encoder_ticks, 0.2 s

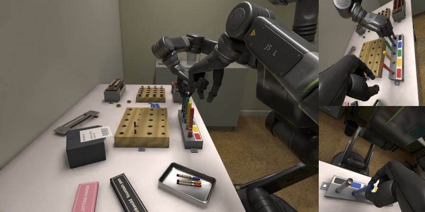R joints 110 30 -96 91 135 -97 -101, 411 -104 143, 0 0 -100, -96 28 0, 3, tips 15 34 124, 16 58 125, 6 44 72, -10 40 64, -21 39 58. L joints 94 56 -55 129 95 -81 20, 388 135 222, 0 0 -100, -58 81 0, 6, tips 15 -32 125, 15 -61 125, 7 -44 75, -9 -41 66, -21 -39 60. Torso joints 181. Base. Camera 522 641 402, 1 -92 -39, -100 -1 1
3296,2394,956,3086,3579,940,893,3,15,34,124,16,58,125,6,44,72,-10,40,64,-21,39,58,3116,2684,1425,3517,3126,1130,2273,6,15,-32,125,15,-61,125,7,-44,75,-9,-41,66,-21,-39,60,181,0,0,2048

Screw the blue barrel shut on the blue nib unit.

3312,2501,939,3175,3582,1137,1145,0,16,41,122,16,53,123,6,44,69,-10,40,61,-20,39,56,3114,2685,1425,3518,3124,1131,2273,6,15,-32,124,15,-62,125,6,-44,74,-9,-41,66,-21,-39,60,182,0,0,2048
